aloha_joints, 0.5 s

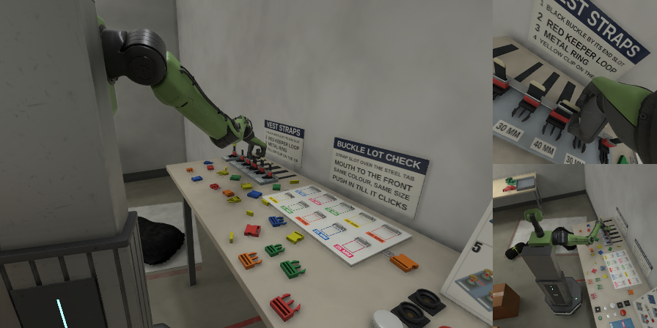R joints 30 38 56 -71 63, 530 -597 67, 2 -1 -100, 21 -98 2, 1, tips 17 34 106, 19 56 108, 7 45 62, -10 43 56. Torso joints 750. Base. Camera -587 -246 439, 92 -24 -32, -25 -97 1
[0.520, 0.671, 0.971, -1.237, 1.096, 0.01, 0.017, 0.034, 0.106, 0.019, 0.056, 0.108, 0.007, 0.045, 0.062, -0.010, 0.043, 0.056, 0.750, 0.000, 0.000, 0.000]

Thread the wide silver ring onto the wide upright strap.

[0.538, 0.650, 0.869, -1.149, 1.099, 0.00, 0.018, 0.040, 0.104, 0.021, 0.048, 0.102, 0.007, 0.045, 0.062, -0.010, 0.043, 0.056, 0.750, 0.000, 0.000, 0.000]
